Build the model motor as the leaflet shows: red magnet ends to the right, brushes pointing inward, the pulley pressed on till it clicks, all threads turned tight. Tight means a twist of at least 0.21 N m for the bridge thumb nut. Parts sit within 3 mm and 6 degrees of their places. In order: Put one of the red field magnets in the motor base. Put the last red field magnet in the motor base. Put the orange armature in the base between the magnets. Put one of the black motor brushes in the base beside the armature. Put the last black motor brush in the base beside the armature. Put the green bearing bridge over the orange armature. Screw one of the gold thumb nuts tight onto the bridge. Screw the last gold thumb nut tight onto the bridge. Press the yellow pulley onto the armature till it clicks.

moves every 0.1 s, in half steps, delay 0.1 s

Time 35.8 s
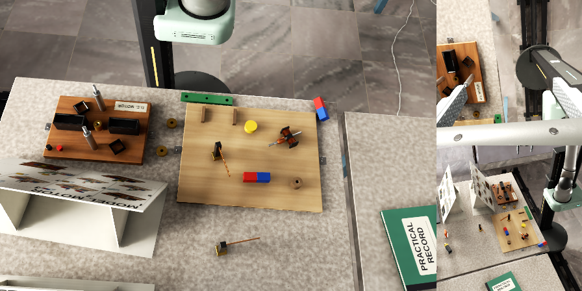C564 R410648428500600500506500600110e471584494

hold
R501498498
R505492491499500502500
R511482481498500506500
R518470468497502509500
R527460454496502511500e529490485
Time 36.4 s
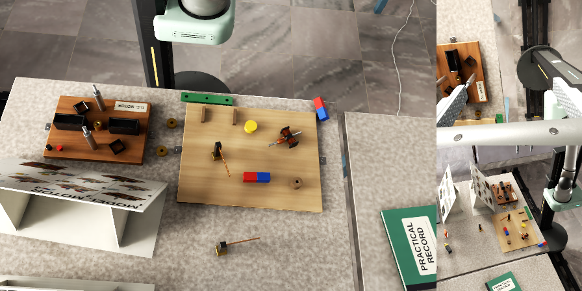C564 R411646425498600499506501600110e473583493

R537452441493500514500e532490481
R548448430492500516500
R561446417492500516500
R575450405492500516500e556486456
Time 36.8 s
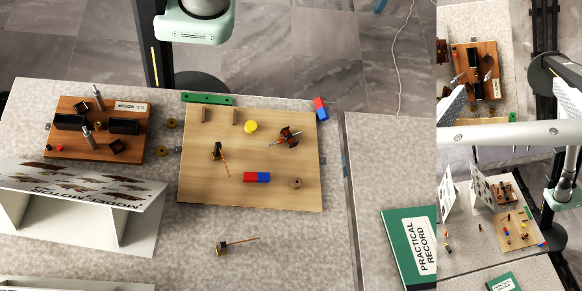C564 R419636413487599494506506600110e481581488

R589458396492498516500e561488447
R605470388495496515500e561494441
R617484384494496513500
R628502382494496511500e559504434
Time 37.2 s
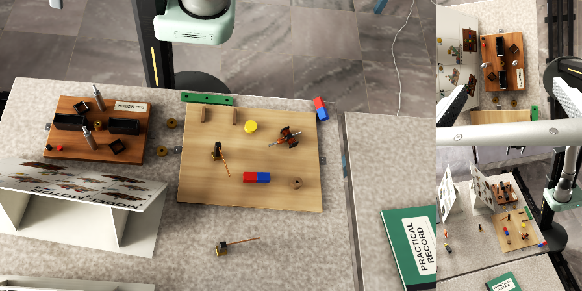C564 R439627390475596489504512599110e494578477

R636524382495494507500e557508427
R637546387497494501500e552514425
R644562396499492497500e546520423
R643578406502494494500e540526423
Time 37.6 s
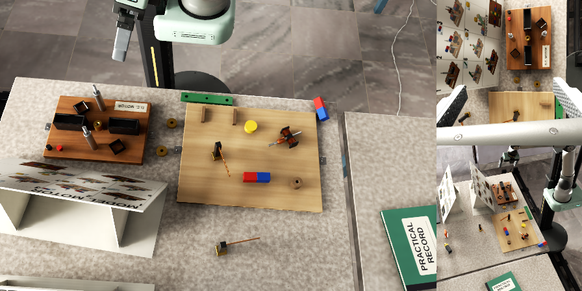C564 R469631364470594485499515599110e507580461

R640590420503496491500e533528423
R636598433505496487500e525530428
R628598447507496486500e519532433
R619596461508498482500e513534437
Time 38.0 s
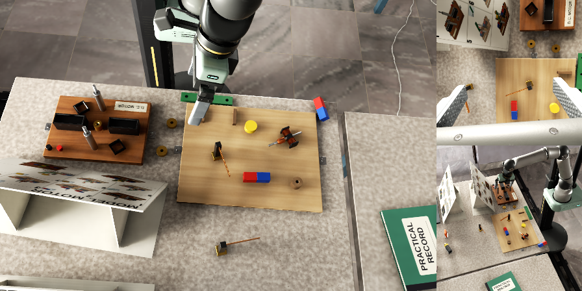C564 R500651346477596487496512599110e515587444

R609590472508500482500e509534444
R595580482508502482500e504532451
R583568487508502484500e502528458
R570556493507502486500e500524464
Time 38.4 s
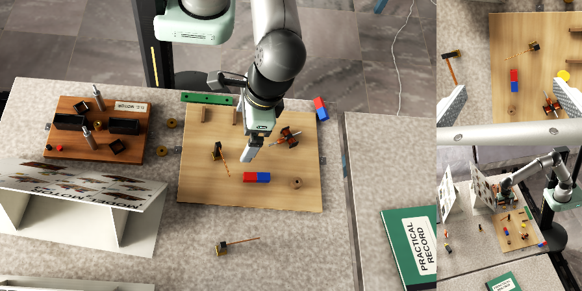C564 R525671339489599495497505600110e517594430

R556544498505502487500e498518474
R539532499504502489500e498514482
R525520500e498510487
R513508500501502496500
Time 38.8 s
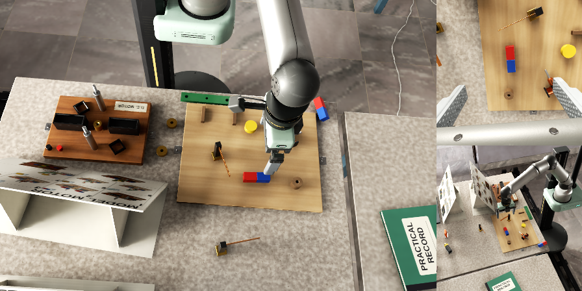C564 R538681338499600499499501600110e518599424

hold
R498500499500500500500
hold
hold
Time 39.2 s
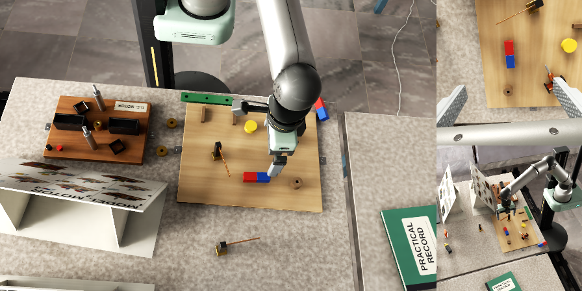C564 R539682338500600500500500600110e517600423

R500528500500500500460
R500562500498500499460
R500592500498500499460
R499602502497500501478
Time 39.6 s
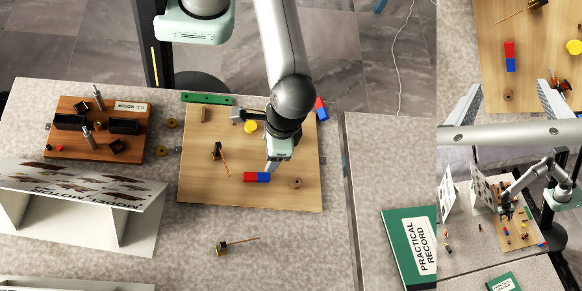C564 R539692338500600499500501600056e518601421

R500590500
R500564500
R499532502
R499510502
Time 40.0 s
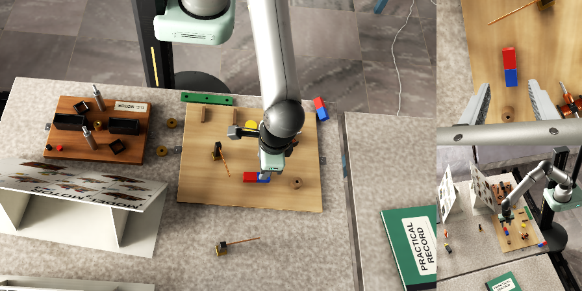C564 R539709339500600499500501600048e520606416

hold
hold
R500518500501500498500
R498536499
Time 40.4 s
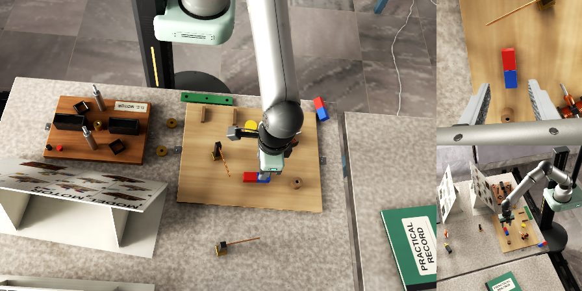C564 R539710339500600498500502600048e520606416

R496546499503500499500
R497546501
R498542499
R500538500
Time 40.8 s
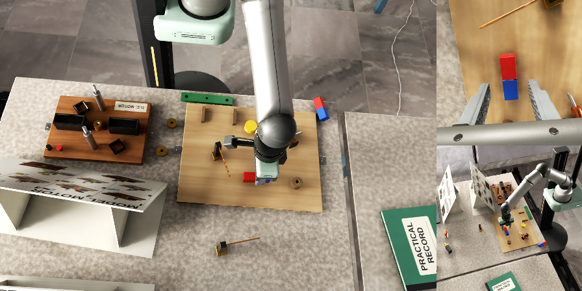C564 R539720339501600500500500600048e520610412

R500534500
R500528500
R500516500
hold
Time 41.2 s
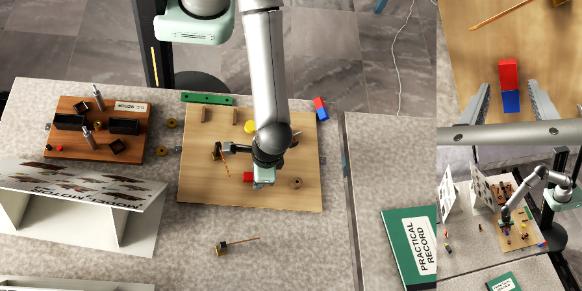C564 R539726339501600500500500600048e520614409

hold
hold
R500500500500498500460
R500500500500498500460
R500500500500500500460
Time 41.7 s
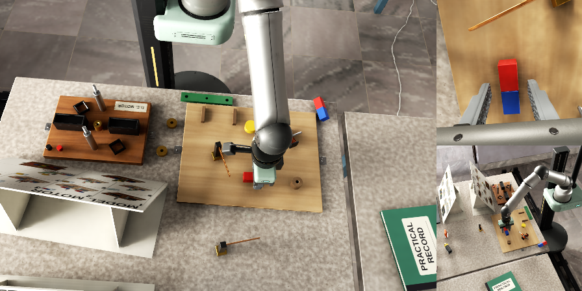C564 R539727339501600500499500600030e520614409

R500500500502500501478
hold
hold
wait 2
R500474500
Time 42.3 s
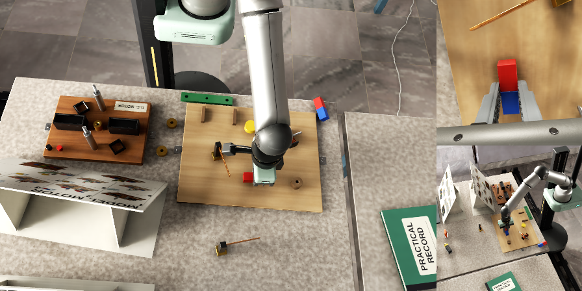C564 R539727339501600500499500600022e520614409

R499442502
R493408502
R482392504
R446404515500502500500
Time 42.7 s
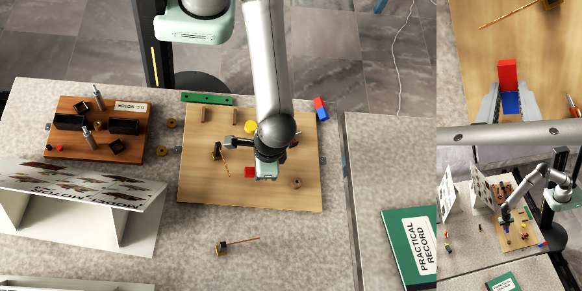C564 R538715339500600500499500600022e519609413

R413430525
R392462530500502500500
R385486532500502500500
R380496534
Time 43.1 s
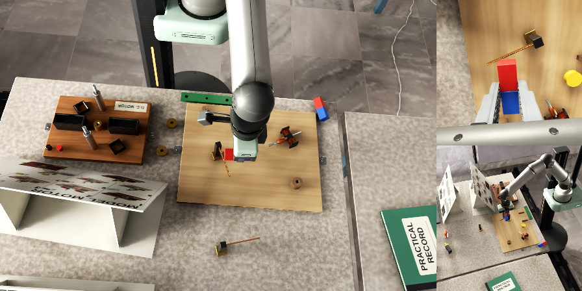C564 R521700344501600500500500600022e510598423

R378496534500502500500
R380494534
R380494534
R380494534500502500500
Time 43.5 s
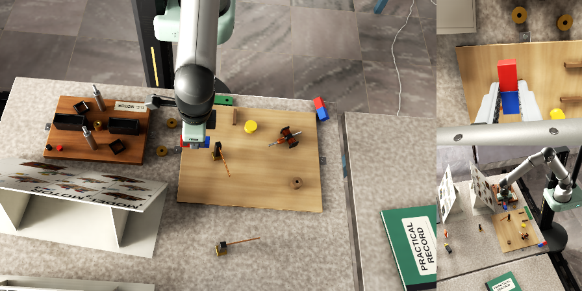C564 R494699351501600500502500600022e500594429

R381494533
R380494534502502501500
R380496534
R381496533500502500500
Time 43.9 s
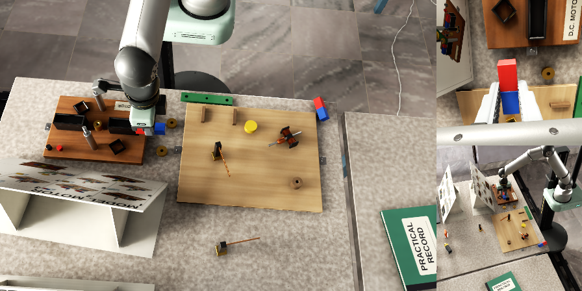C564 R467698359501600500503500600022e490592432

R380496534
R380494534499502502500
R380496534
R383502533500502500500
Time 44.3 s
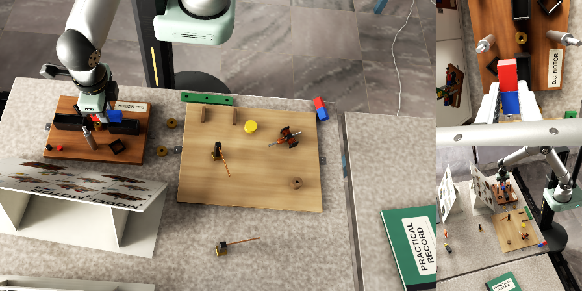C564 R441697366501600500504500600022e481594433

R390512531
R418538522500502500500
R450562515
R479564505
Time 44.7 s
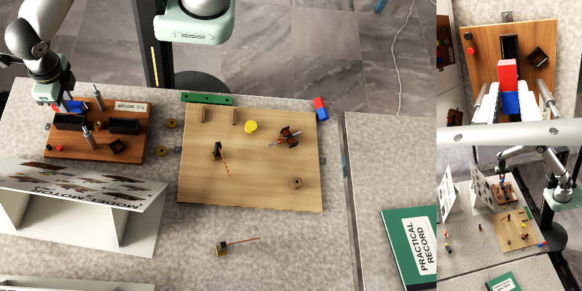C564 R417701373501600500505500600022e469599432

R495552502
R500530500
hold
R502498501
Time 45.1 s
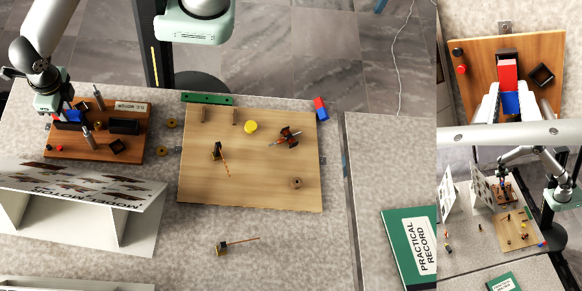C564 R414713373501600500505500600022e465603428

hold
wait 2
R500502500
R500506500
R498508499
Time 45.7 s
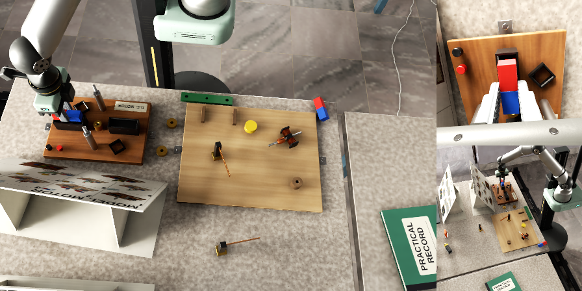C564 R415713373501600500506500600022e465603428

R498508499
R500508500
R500508500
R500508500
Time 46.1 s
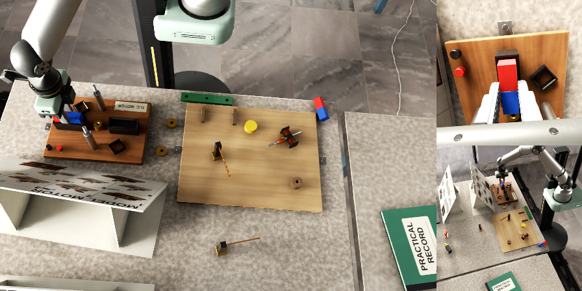C564 R414715373501600500506500600022e465604427

R500510500
R500510500
hold
hold
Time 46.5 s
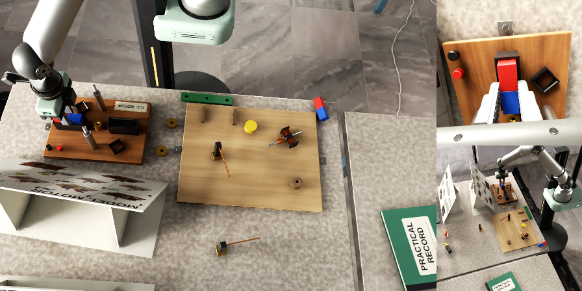C564 R414717373501600500505500600022e464605426

R500500500
hold
hold
hold
R500498500
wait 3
R500500500500500500510
hold
hold
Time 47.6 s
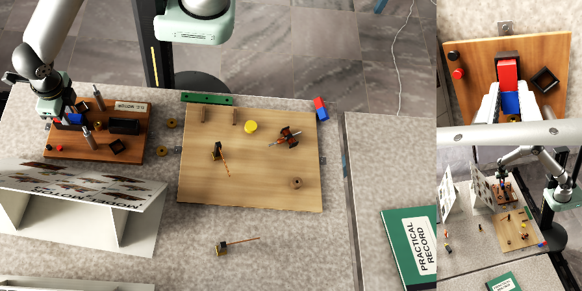C564 R414717373501600500506500600031e464605426

hold
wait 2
R500476500
R502448501
R506414502
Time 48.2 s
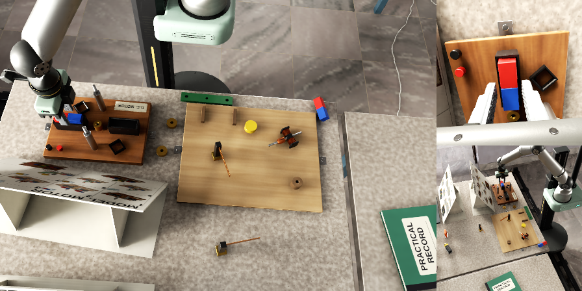C564 R414713373501600500506500600032e465604427

R516394501499500502540
R551408505500498506540
R588442509499496510540
R610478513497496514528
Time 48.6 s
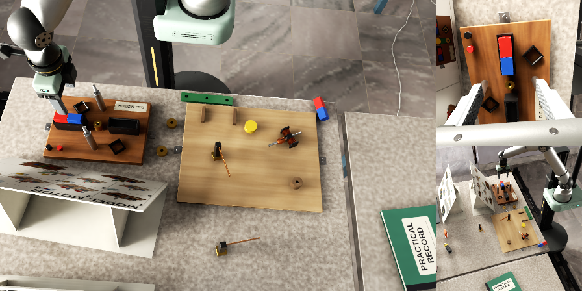C564 R423694374497600499505501600077e473595435

R617502515499496515500
R621512512499496515500
R621514512499496515500
R622514515499496515500
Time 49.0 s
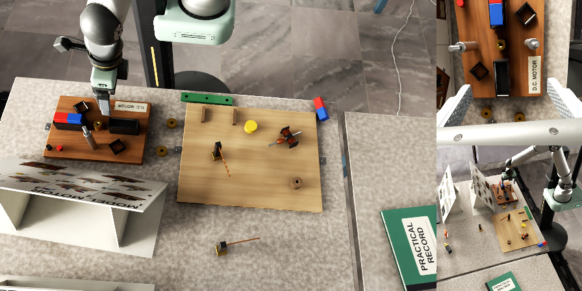C564 R449694377486599497501503600096e489586445

R620514514499496515500
R620514514499496515500
R620514514499496515500
R620514514499496515500
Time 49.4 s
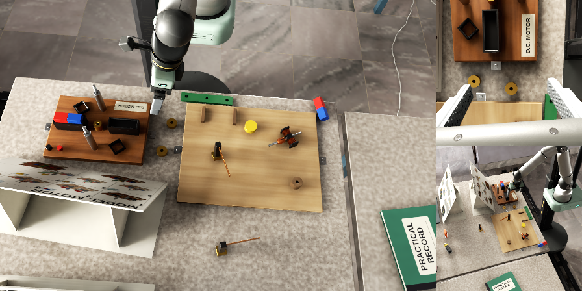C564 R476697381475597495497504600096e500583452

R620512514500496513500
R621512512500496513500
R622514515499498515500
R622514515499498515500e544512477
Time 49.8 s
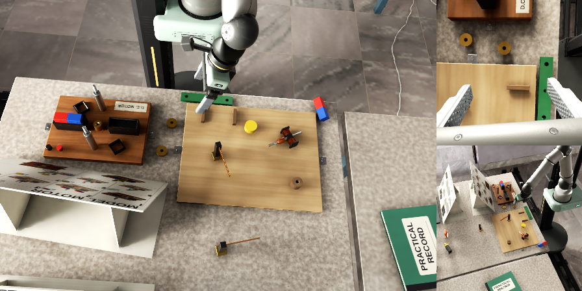C564 R503700384464593494494504600096e510583453

R620514514499496515500
R621514512499496515500
R623514513499496515500
R621512512501496515500
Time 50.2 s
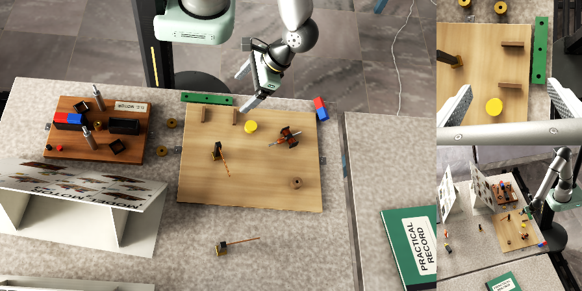C564 R530703387453588492491504599096e521586447

R620512514501496515500
R622514515499498515500
R622514515500498513500
R620512514502496513500
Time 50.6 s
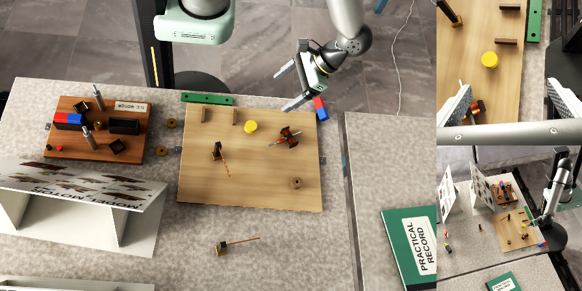C564 R557705390444582491488503599096e538595441

R620512514501496515500
R621514512499496515500
R621514512499496515500e582580488
R616514513499496515500e579588492
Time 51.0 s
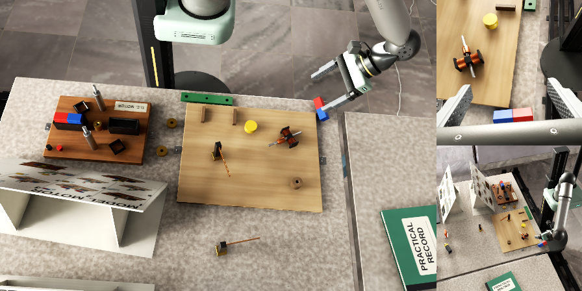C564 R584708394435575489485501599096e557609438

R606520512500498513500
R571534510501498509500
R528542504
R505528498
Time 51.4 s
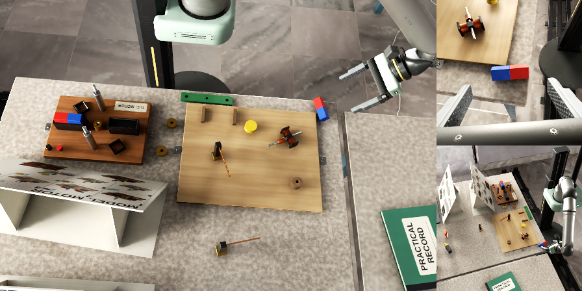C564 R603714396429569488483499599096e573628437

R501510498
hold
hold
R485512499498500499500
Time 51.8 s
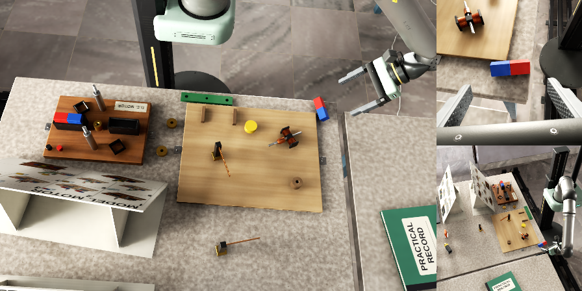C564 R603716396429569488483499599096e574630437

R469524498
R463528496499498497500
R463530496499498497500
R467530497499500497500
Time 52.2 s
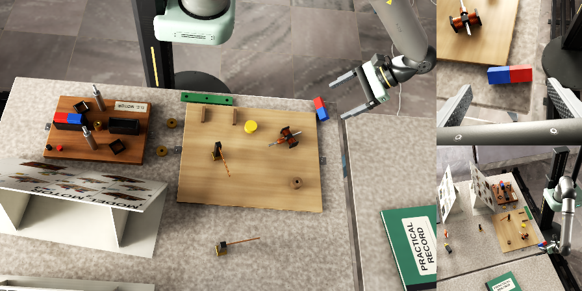C564 R597721395430570487482501598096e573628436

R472526495
R477522494
R480520497
R488512498
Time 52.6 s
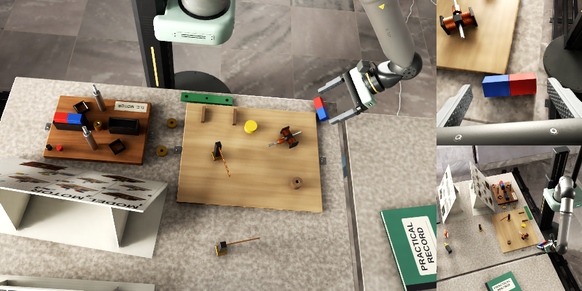C564 R591727394430571487483501598096e571627435

hold
hold
R502500501
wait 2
R500500500500500500460
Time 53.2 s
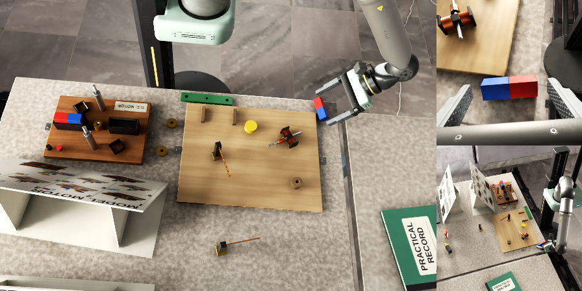C564 R590728394430571487483501598096e571627435

R500500500500500500460
R500500500500500500460
R500500500500500500490
R500500500500500500490
R500500500500500500490
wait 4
R500474500
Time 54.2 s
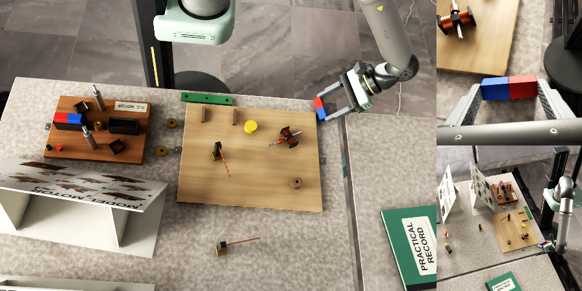C564 R590728394431571487482501598070e571627435

R500448500494504498500
R498436499479524488500
R500440500462546481500
R499456502454558475500
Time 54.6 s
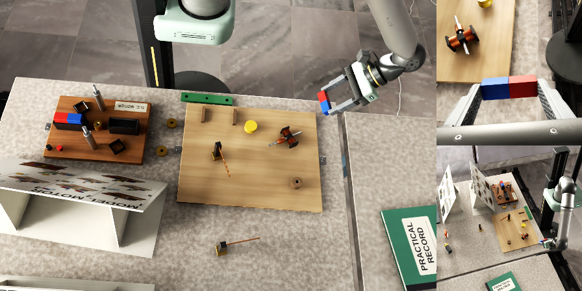C564 R590718394434574487496513599070e568621437

R499476502450564472500
R498486499453568471500
R500486500455572472500e480470516
R500486500457574472500
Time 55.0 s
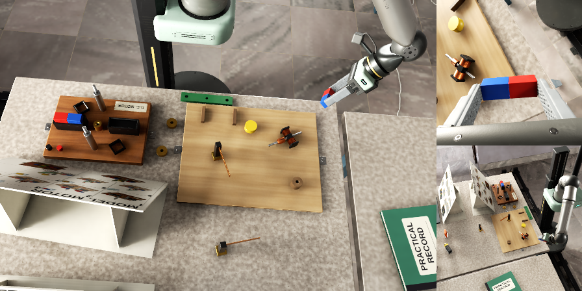C564 R590712394445583489548542577070e563612443

R499486497461574474500
R500484500464576475500
R502484501467578474500
R500484500469578474500
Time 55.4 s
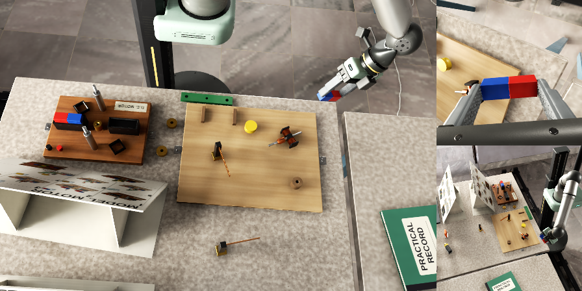C564 R590709394457590492587543522070e559606447

R500484500471580475500
R500486500474582476500
R500484500478582478500
R500484500481584476500
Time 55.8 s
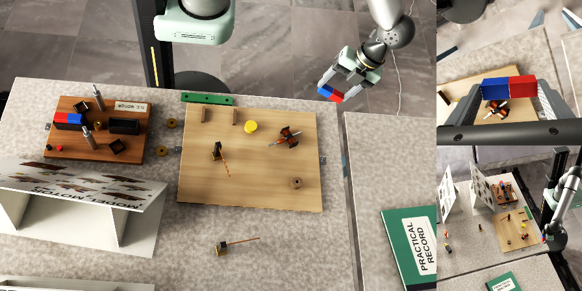C564 R590706394472596495587524457070e556600452

R499484502483584477500
R500484500488586479500
R500484500491586478500e478484507
R500484500495584479500
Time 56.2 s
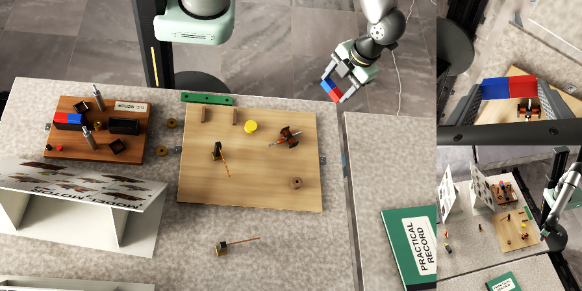C564 R590703394486599498544504410070e552597456

R500484500498578482500
R500488500498562487500
R500490500499544491500
R500494500500522494500
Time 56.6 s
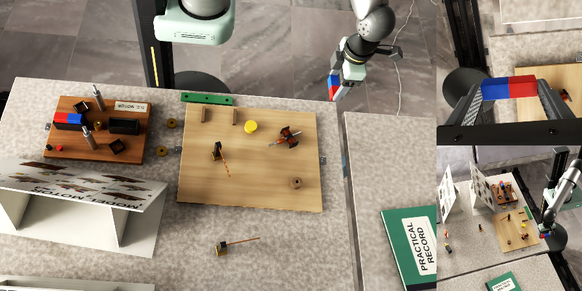C564 R590700394499600500492500400070e548594458

R500498500501506498500
hold
hold
hold
B500500496
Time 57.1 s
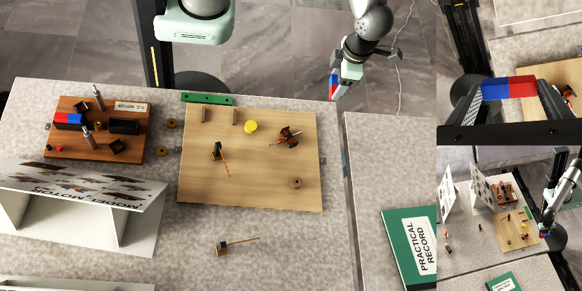C564 R590700394500600500486500401070e548593458

B501500490
B503500483
B504500476
B504500469
